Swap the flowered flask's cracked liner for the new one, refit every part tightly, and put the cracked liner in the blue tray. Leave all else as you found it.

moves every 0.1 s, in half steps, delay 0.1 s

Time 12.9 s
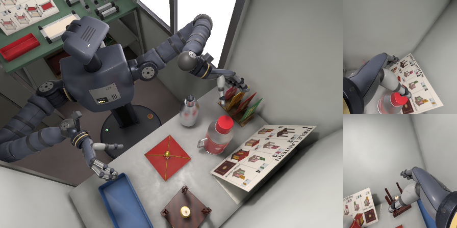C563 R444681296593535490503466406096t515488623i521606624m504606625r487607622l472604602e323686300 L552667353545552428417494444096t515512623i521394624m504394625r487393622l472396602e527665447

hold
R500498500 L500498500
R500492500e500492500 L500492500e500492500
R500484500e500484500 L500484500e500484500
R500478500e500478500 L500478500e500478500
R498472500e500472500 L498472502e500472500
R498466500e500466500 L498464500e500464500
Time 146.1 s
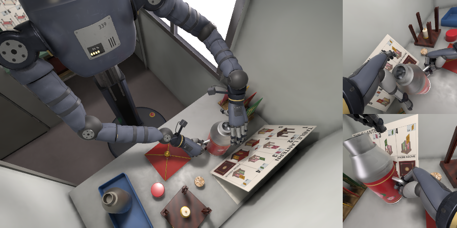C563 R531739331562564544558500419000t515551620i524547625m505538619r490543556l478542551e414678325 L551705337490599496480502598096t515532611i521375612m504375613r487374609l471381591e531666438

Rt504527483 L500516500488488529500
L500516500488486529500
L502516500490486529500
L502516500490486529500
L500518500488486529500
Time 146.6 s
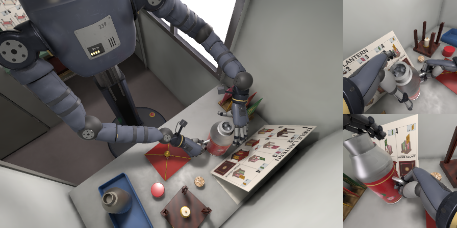C563 R531739331562564544558500418000t515551620i524547625m505538619r490543556l478542551e414678325 L551709336465592484467504594096t515532611i521375612m504375613r487374609l471381591e527670439

L500522502488486529500
L502526502491486527500
L502532502491486527500
L502534502491488525500
L500528502494490519500
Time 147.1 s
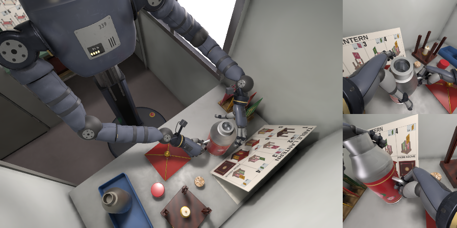C563 R531739331562564544558500418000t515551620i524547625m505538619r490543556l478542551e414678325 L550715336445578470454502589096t515532611i521375612m504375613r487374609l471381591e522674438

L500520500494492513500
L500512500497496508500
hold
hold
Rt504526484
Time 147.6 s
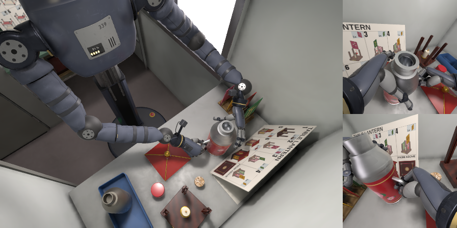C563 R531739331562564544558500418000t515551620i524547625m505538619r490543556l478542551e414678325 L550720336438569463449500586096t515532611i521375612m504375613r487374609l471381590e519677436

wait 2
Lt500493505i500509507m500508506r500509507l501509508
L498498502t500488508i500513509m500512509r500513509l501512510
Li500514509m500512509r500513509l501512509
Lt500501500i500514507m500513507r500513506l500507505
Lt500504497i500502501m500500499r500504502l499499499
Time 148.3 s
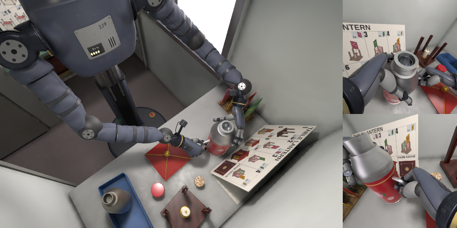C563 R531739331562564544558500418000t515551621i524547624m505538619r490543556l478542551e414678325 L550719336438570464449500586096t515524617i521387620m504385621r487386618l473394601e520677436

Lt500501498i500500499m500498497
Lt500495502i500504501m500501500r500501501l500498499
Lt500491504i500505502m500504502r500504502l500501500
Lt500492504i500505502m500504502r500504501
Lt500494503i500505502m500502501
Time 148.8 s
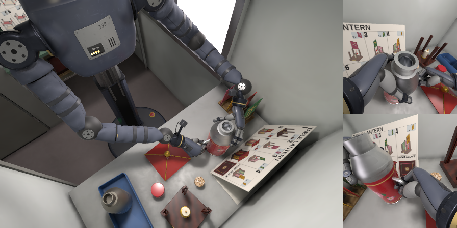C563 R531739331562564544558500418000t515551621i523547624m505538619r490543556l478542551e414678325 L550719336438570464449500586096t515521617i521392622m504390623r487393621l472396602e520677436

Lt500494502i500506502m500503501r500502500
Lt500493502i500508503m500504501l500500501
Lt500491503i499511504m500506502r500504501l500502502
Lt500490503m500507502
Lt499488503i499512504
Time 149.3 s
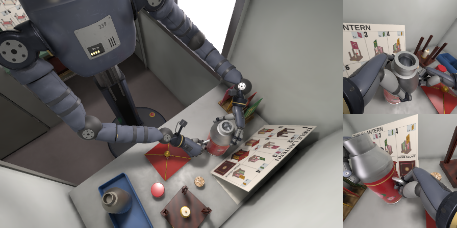C563 R531739331562564544558500418000t515551621i523547624m505538619r490543556l478542551e414678325 L550719336438570464449500586096t515517620i521392623m504391624r487395621l472397603e520677436

Lt499487503i499513504
Lt499486503i499514504r501503501
Rt503524486i493481490m499493496
Rt502517491i494485492m499497498r499501499l500500499 L498504500500506500500t498484503i499516504m500507501r501504501
Rt501510496i496488494m500500501 L498502498500514500500
Rt500511495m500499500 L498502498500522500500t497482503i499516504m500508501
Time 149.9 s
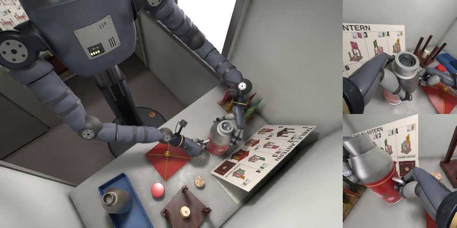C563 R531739331562564544558500419000t515551621i524547625m505537619r490543556l478542551e414678325 L550719336438570464451500587096t517517621i522392623m504392624r487396622l472399604e520677436

Rt503512495i497491496m500501501 L498502498502528500500t496481504i499517505
Rt505517492i499489495m500500501 L500502498502532500500t495481503i499518505m501509501r501505501
Rt506520490i499486494m500498499r500499500l501500501 L498502498502532500500t494480503i499520505
Rt506523487i498484492m499496497 L498504498502532500500t493478503i499521505m501510501
Rt507527484i498482491m499495497r500500501 L498504500502534500500
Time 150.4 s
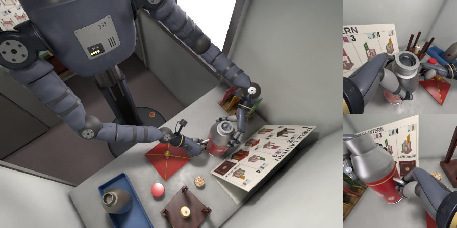C563 R531739332562564544558500419000t512550621i519548625m505537619r490544555l478542550e413678326 L550719336431570480472500596096t518516621i521392623m504392624r487396622l472399604e525673426

Rt507530481i495481490m499493495 L498502500500534500500t492476503i499521505m501511502r502506501
Rt506531480m499492494 L498502500502534500500
L498502500502534500500t491474504i500523506m502512502
Rt506530480 L498502502502534500500
L496504501502532500500t490472503i500525505r502507502
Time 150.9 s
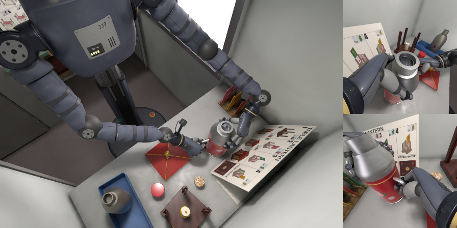C563 R531739332562564544558500418000t515552621i524545624m505537619r490543556l478542551e413679326 L550719336428569499499501600096t518516621i521392623m503392624r487396622l472399604e531667411

L496504503502528500500t489471503r502506501
L495504507500520498500t487470503i500525506m502512502
Lt486470502i500528506m503514502r503508502
Lt485470502i500530506m503515502r503509502
Lt484468502
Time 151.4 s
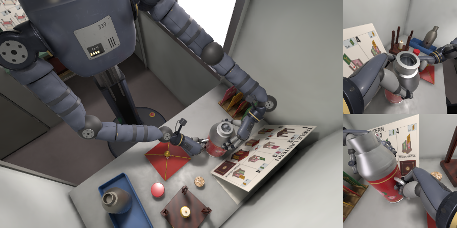C563 R531739333563564544558500418000t515552621i524545624m505537619r490543556l478542551e413679327 L551719335429570508512501599096t520514622i521391623m503391624r486396621l472399604e533660400

R500500500500500500500 L500500500500500500500
Lt483465501i500532506m503514501r504507501
hold
Li499528505m502511501
hold
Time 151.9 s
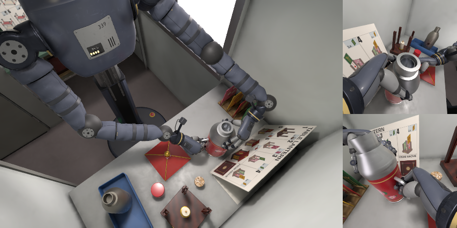C563 R531739334563564544557499418000t515552621i524545624m505537619r490543556l478542551e413679327 L551718334429570507510500600096t517517621i522393624m505394625r488398622l472399604e533661401

hold
R500500500 L500500500500500500500
Rt505529480i494483491m498493494
hold
Rt504528480m498494494
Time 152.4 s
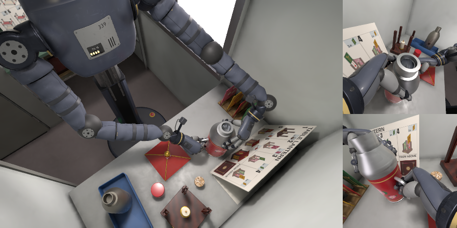C563 R531739334563564544557499418000t515552620i523546624m505537619r490543556l478542551e413680327 L551718335428569507509498600096t514517621i523394624m505394625r488397622l472399604e533661402

Ri496482490m498495494
Lt489464502i497528505r501508502
Rt501514491i500491496m498500497 L498508504t495483504i498513504m500506501r501504501
Rt499498500i505502501m499503499 L495512511496506499500t501500500i500499500m499500500r500499500
Rt498495500i504504501m499506499 L492514515496502499500t501501500i500497499m500498499r500498500l500499499
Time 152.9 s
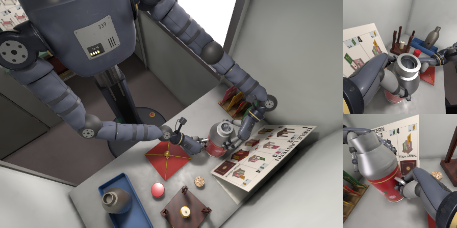C563 R531739334563564544558499418000t515552620i524545624m504537616r490543556l478542551e413679327 L551718334428569508510498600096t513517621i523395624m505394625r489397622l472399604e533661401

Rt497494500i503506502m498507500 L494512513498492500500t500502499i500496498m500497498r500497499l500498499
Rt498493501i503508502m498508502 L496508512500486500500t500502499i499497499m500497498r500497499l500496498
Rt498485503i503513503m496513504r500499502l500499501 L499506508500484502500t500505497i499494496m500494495r500494497l499490494
Rt498470505i502525503m497525508r500498506l501498505 L497504506502484502500t501510494i497487489m500486490r500484490l500487491
Rt498464505i501529502m497524507r500499504l500499503 L499502504502486500500t501510491i496487487m499488492
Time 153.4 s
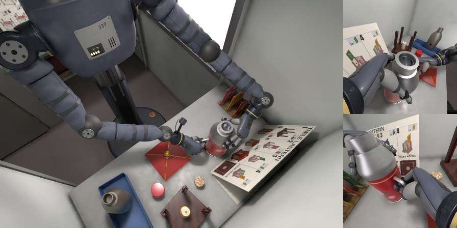C563 R531739333563564544558500418000t515551618i526547625m505541613r490543556l478542551e413679327 L550719336428570503504500600096t514522619i524388622m505389623r488392621l472397603e531666409

R502500500t499476504i499529499m499520506r500497504l501498503 L500500500500490500500t501504495i498492491m499495497r499492494
Rt500496501i496518497m501509503r500498504l501498503 Lt498499500i499500500l499495495
Rt501505501i496510498m502504503 Lt500497502i500503504
Ri496504498m502500502 Ll500498498
Ri500494501r500500502l500500502 Lt501499500l500499499
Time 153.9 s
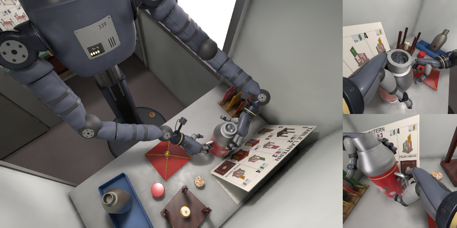C563 R531739334563564544558499418037t514522623i523578625m503569622r490540564l479539557e413679327 L550719336428569497496500600096t514529613i521376612m504378615r487378612l472385594e530668413

Ri503488502m501499501 L500500502t500499500l499497497
Rt500501500i503488502m501499501 Li501501500l499497497
Rm501499501l500501501 Li501501501
R500500502
Rt501501500i500498499m501499500 L500500502
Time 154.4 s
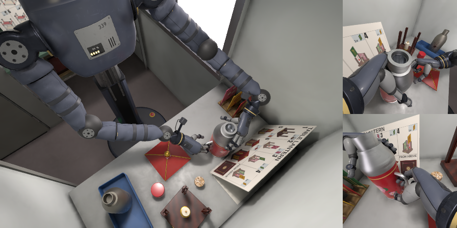C563 R531739334563564544558499418029t514525624i524569626m505569624r490540566l479538559e413679327 L550719336428569497496500600096t514527614i521379614m504378616r487378612l472384593e530668413

hold
Ri499498499m501499500
R496500498t500495500i499505499m500505500 L500498500500500498500t501497502i499502501m500504503r500503503l500504504
R480496479t500486501i499515500m500514501 L500482500501496490500t502489507m500512508r500511508l500512509
R465492461t500479500i499524500m500521500 L498466502504490484500t501489507m500512508r500512508
R457490458t500475500i500525500m500524500 L496452503507486477500m500499499r500513506l500498498
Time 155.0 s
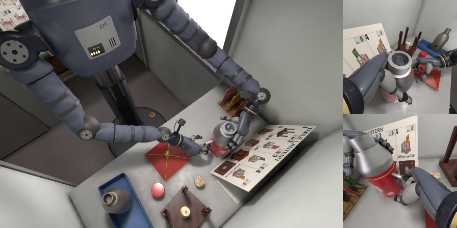C563 R529739331563564544558499418045t515517625i523577625m506577625r490540566l478539560e411679325 L550717336431573496494499600096t515520619i521381616m504385621r487385617l472393600e530669416

R452490466502502502500t500476499i500523500m500524500 L492446501508482473500t500496502m500495496r500513503l500492494
R437490470499510504500t500484499e440498464 L492448501508482471500t500494503r501500500
R423494472497516506500e424506476 L494452503508482469500t500490503r500497499
R409498472497520510500e413512487 L496454501508482469500t500491502m500501500r500493498l499499499
R401500467497524510500t500499500e410510493 L494454499508482471500t500492502i500505503m500504502l499500500
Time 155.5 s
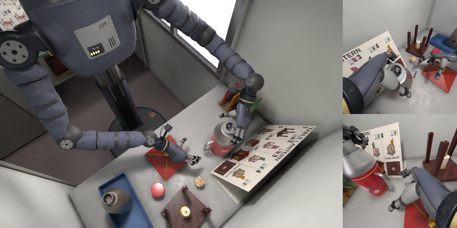C563 R512737322564567538550501414096t515490624i523604625m506605626r490540566l478539560e395679316 L550704337455589493476496597096t515508624i521381616m504382618r488390620l473390598e530668433

R400502459497526510500 L493456495505484476500t500504499i500503502m500503502r500503502l499507505
R406504450497524510500 L490460487505488480500t500500499i500511507m500510506r500512503l500507504
R415508439497524510500e435492492 L477474459504492486500t500497500i500511507m500511506r500513502l500505503
R427510428497526510500e449486487 L465490429503496490500t500497500i500513506m500512504r500507501l500504502
R440512416497526510500 L455510412503496494500t500500501i500514503m500512501r500505500l500502501
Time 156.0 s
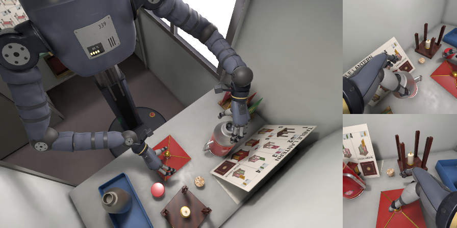C563 R486738308564574520528501404096t515489623i523604625m506605626r490540566l478539560e373680314 L546695331473596493464497593096t515504624i521392623m504394625r488400621l473400605e532666434

R451516407498524512500 L453526407503496494500t500501500i500505501m500505500r500503500
R466520405496524512500 L453542413503496492500t500499500i501502499m500504500
R475522410497524510500e512494487 L456550418501496490500t500495501i500506500m500505500
R486528434497518508500 L459560424501496492500t500479503i500515501m500509500
R494528455497514506500 L464570431501496492500t500498500i500501500m500501500
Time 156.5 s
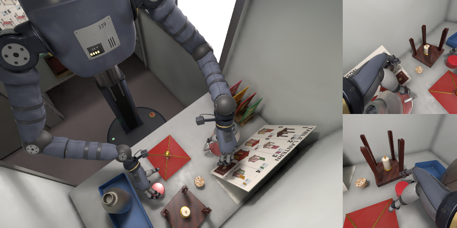C563 R475743283559580504506501400096t515489623i523604625m506605626r490540566l478539560e369677311 L534705307480598494461497592080t515501625i521406626m504405625r488403621l473403606e526672413

R499518478 L467580439501496492500t500505498i500494499m500497500
L470586448501494492500
L475594457501494492500
L480600465501496492500l499499500
L485602476501496492500
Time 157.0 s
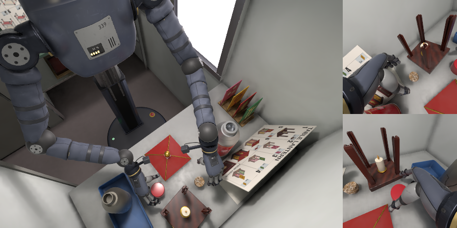C563 R474747279558582501502500400096t515489623i523604625m506605626r490540566l478539560e372678312 L526728292487599496457498590083t515502624i521404625m504404625r488403621l473403606e514676397

R500500502 L492598487501496492500
L495582495501496494500
L498560500
L500532502499498496500
hold
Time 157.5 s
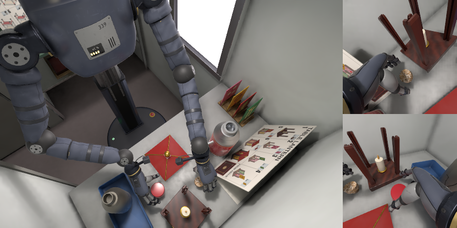C563 R474747279558582501502500400096t515489623i523604625m506605626r490540566l478539560e372678312 L524749289491600496454499589084t515502624i521404625m504404625r488403621l472403606e505677389

hold
hold
L502516498t500495500i500505500m500504500r500504500l500502501
L502530496t500487500i500513500m500512500r500512500l501509503
L501532496t500487500i500513500m500512500r500512500
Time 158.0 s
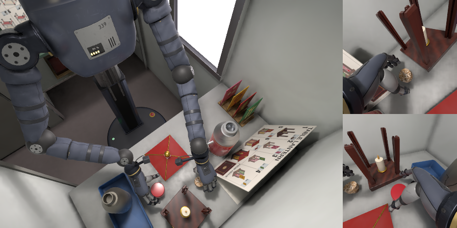C563 R474747279558582501502500400096t515489623i523604625m506605626r490540566l478539560e372678312 L525752289493600496454500589078t515499624i521407625m504406625r488406621l472404607e504677388

L500528498500500500500t500488500i500512500m500512500r500512500l500509502
L500520500t500489500i500512500m500512500r500512500l500513501
L500512500t500490500i500512500m500512500r500512500l500512500
Lt500491500i500512500m500512500r500512500l500510500
Lt500496499i500503499m500501499r500505500l500505500
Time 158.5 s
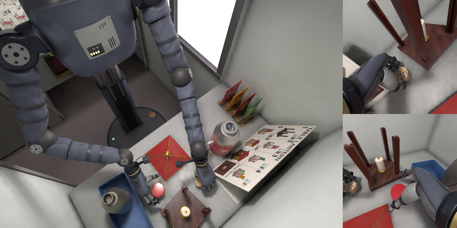C563 R474747279558582501502500400096t515489623i523604625m506605626r490540566l478539560e372678312 L525757288492600496454500589042t515483625i521425626m504427626r488426622l473423609e502675383

L500502502t502478495i500510497m500502498l500503500
Lt504462488i499517495m500506497
Lt504459485i499522494m500509497
Lt504460485i499527493m500514496r500501500l500502500
Lr500503500l500504500
Lt505461485l500503500
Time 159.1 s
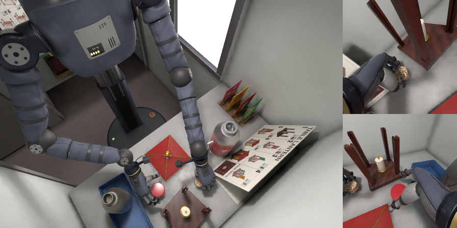C563 R474747279558582501502500400096t515489623i523604625m506605626r490540566l478539560e372678312 L525757288492600496454500589038t515479624i521424625m503426625r488430622l473428609e502675383

L500486500500498500500i499528492
L500462500500496500500
L502434502500494500500
L501412504500492500500e523508537
L505400509500490500500e528502534
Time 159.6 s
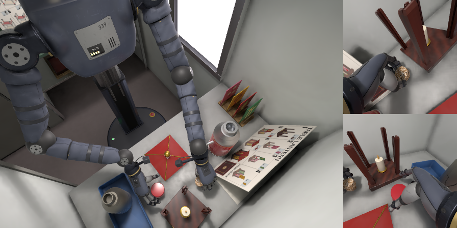C563 R474747279558582501502500400096t515489623i523604625m506605626r490540566l478539560e372678312 L525749289493600496452500587038t515479624i521424626m503427625r488433622l472431609e503678388

L508398513502490500500
L512398520502488502500
L513400524500488502500
L518402531500490500500
L523406539502490500500
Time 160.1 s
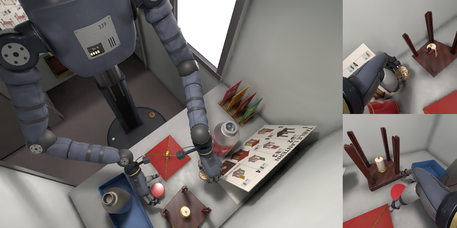C563 R474747279558582501502500400096t515489623i523604625m506605626r490540566l478539560e372678312 L527722293493600494442501582038t515479624i521424626m503427625r488433622l472431609e510678396

L528410546502490502500
L532416552502490502500
L537424559502490500500
L542432568500490500500
L545438572500490500500e538486549
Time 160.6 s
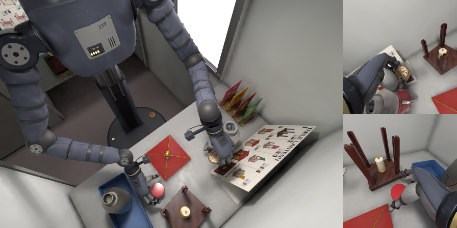C563 R474747279558582501502500400096t515489623i523604625m506605626r490540566l478539560e372678312 L535698306494600494435500576038t515479624i521424626m503427625r488433622l472431609e518676404

L548448579502490500500
L550460581502490502500
L550472581502490502500
L543484572500490500500
L533496555500494500500
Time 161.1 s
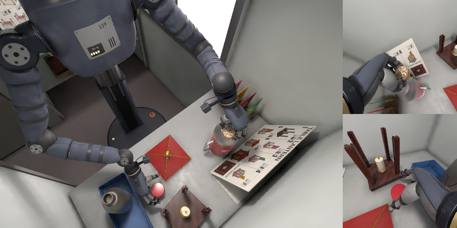C563 R474747279558582501502500400096t515489623i523604625m506605626r490540566l478539560e372678312 L549685327494600494428500569038t515479624i521424626m503427625r488433622l472431609e526673419

L520502533502496500500
L508504513
L502502502
hold
hold
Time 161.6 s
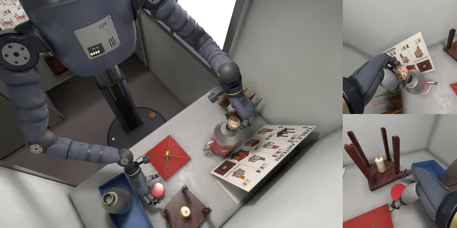C563 R474747279558582501502500400096t515489623i523604625m506605626r490540566l478539560e372678312 L554685335494600494425500566038t515479624i521424626m503427625r488433622l472431609e527672427

L503502504
L505504507
L503512504
L500522502t504461485m502513496
L500526500
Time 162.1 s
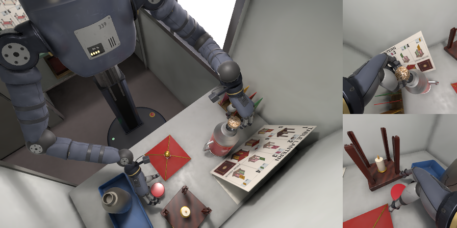C563 R474747279558582501502500400096t515489623i523604625m506605626r490540566l478539560e372678312 L554686336494600494425500566038t515479624i521424626m503427625r488433622l472431609e527672428

L500524500
L498524500
L498524500t503468489i499525493m501511497
L500524500t502473492i499522495m501510498
L500522500
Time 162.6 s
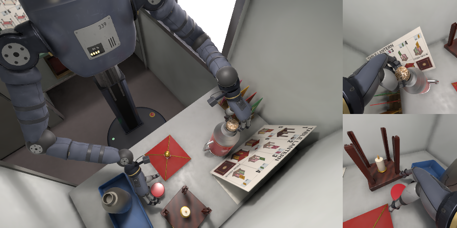C563 R474747279558582501502500400096t515489623i523604625m506605626r490540566l478539560e372678312 L554693336494600494425500566038t515479624i521424626m504426625r488433622l472431609e525674430

L500514502
hold
Lt503467490i499523494m501510497
L500502500500500500500t504463488i499525493m501512497
L500504500t505460485i499527492m501513496
L500508500
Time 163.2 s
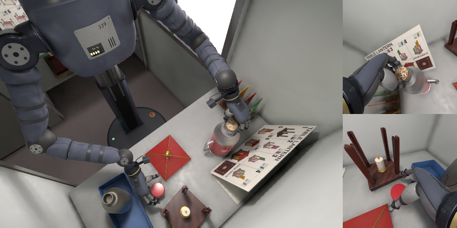C563 R474747279558582501502500400096t515489623i523604625m506605626r490540566l478539560e372678312 L554696336495600493425500566039t514480624i521425626m504427625r488433622l472431609e524675431

L500514500
L500520500
L500524500
L500528498
L500530498
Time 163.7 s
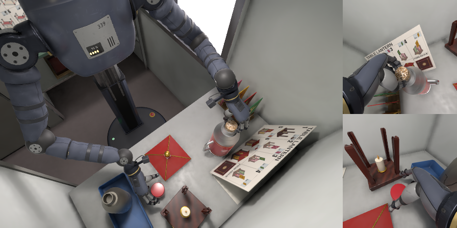C563 R474746279558581501502500400096t515489623i523604625m506605626r490540566l478539560e372678312 L554697336495600492425502566038t514480624i522425625m505427625r488433622l472431609e523675431

Lt505459484i499525493m500512496
hold
hold
L502516498
L502504498
L502500498
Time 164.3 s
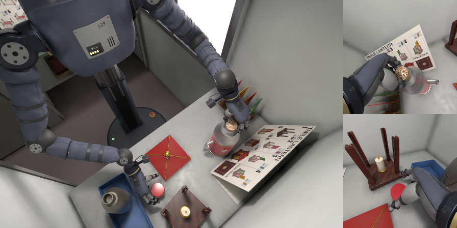C563 R474746279558581501502500400096t515489623i523604625m506605626r490540566l478539560e372678312 L554697336495600493425501566038t514479624i522425625m504427625r488433622l472431609e523675431

L500496498
L498496500
L498496500
hold
hold
R498520498t500510501i500489501m500492500
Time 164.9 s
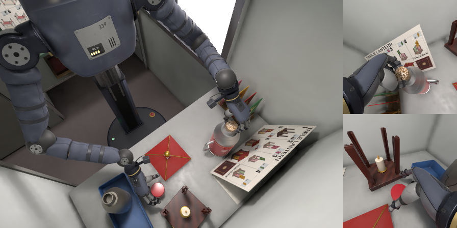C563 R474747279558582501502500400096t515489623i523604625m506605626r490540566l478539560e372678312 L554696336495600494425500566038t514479624i522425626m504427625r488433622l472431609e524675430

R496540498t500513501i500485501m500489500
R496546499t500513501i501487500m500489500
R498538500i501489500m500488500
R498528500i500489500m500488500e515504506
R498518500t500502498i500495500m500488500
